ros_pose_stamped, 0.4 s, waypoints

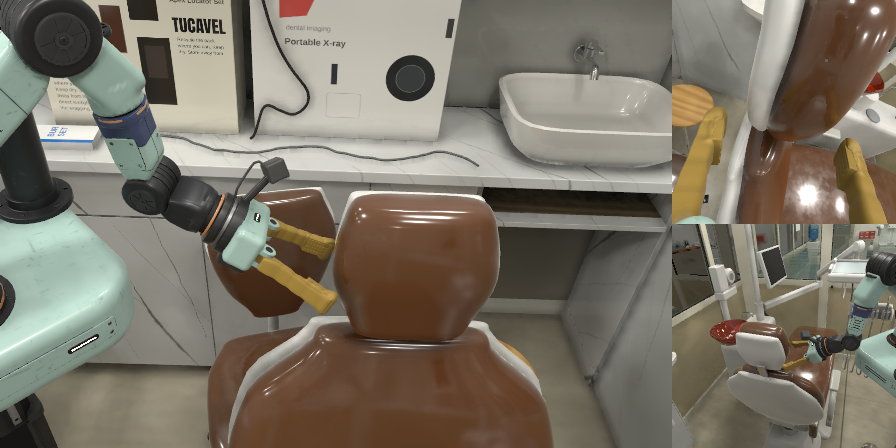R 236 347 1161, 66 56 -49, 71 -69 16, 100. Camera 618 -46 1678, -53 57 -63, 71 71 5
pose: {position: {x: 0.2362, y: 0.3471, z: 1.1610}, orientation: {x: -0.779, y: -0.372, z: -0.487, w: 0.128}}
gripper: {position: 0.1000}

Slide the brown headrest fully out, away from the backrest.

pose: {position: {x: 0.2727, y: 0.3751, z: 1.1350}, orientation: {x: -0.780, y: -0.373, z: -0.486, w: 0.129}}
